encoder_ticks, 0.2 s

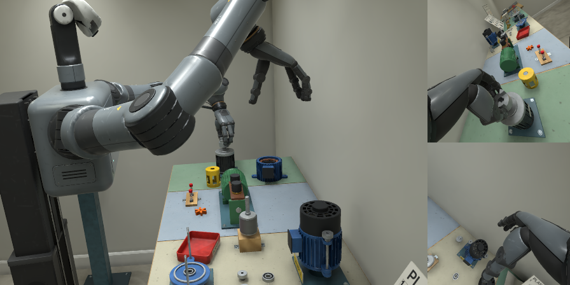R joints 79 75 -38 100 -100 94 -139, 541 -180 478, 0 0 -100, 100 0 0, 96, tips 17 -13 122, 29 106 123, 6 107 125, -18 107 121. L joints 50 66 -35 31 112 -98 -101, 527 568 152, -1 -6 -100, -27 96 -6, 36, tips 16 -21 123, 26 -74 124, 6 -73 124, -14 -43 56. Torso joints 754. Camera 260 -1090 668, 13 95 -30, 99 -15 -7
2949,2901,1617,3189,905,3122,467,96,17,-13,122,29,106,123,6,107,125,-18,107,121,2620,2801,1652,2399,3326,932,901,36,16,-21,123,26,-74,124,6,-73,124,-14,-43,56,754

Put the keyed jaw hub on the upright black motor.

2949,2902,1617,3190,906,3122,467,96,17,-13,122,29,106,124,6,107,125,-18,107,121,2617,2797,1653,2394,3324,935,896,21,18,-31,121,25,-68,123,6,-71,124,-13,-43,56,754
